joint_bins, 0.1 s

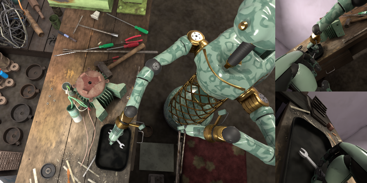R joints 95 8 63 42 -95 -35 39, 619 -75 14, 18 3 -98, 97 16 19, 0, tips 15 27 90, 16 43 92, 6 37 54. L joints 125 60 82 124 106 58 -145, 350 91 151, -8 -21 -97, -81 59 -6, 16, tips 14 -19 90, 14 -60 92, 5 -37 62. Torso joints 541. Camera 594 68 1023, -19 -25 -95, -79 61 0

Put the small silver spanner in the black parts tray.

128 128 128 128 128 128 128 0 128 128 128 128 130 129 128 128 128 128 128 128 128 128 128 128 52 128 128 128 128 128 128 128 128 128 128
